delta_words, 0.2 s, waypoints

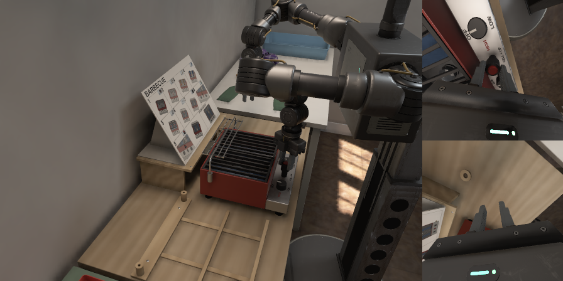R 183 667 1423, 0 100 0, 92 0 40, 29. L 288 735 1006, 0 100 0, 58 0 -81, 31. Base. Camera 859, 1 53 85, 100 -2 0

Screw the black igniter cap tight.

R right 1 L right 1 up 1 away 1 cw 52 close 11 B500500500
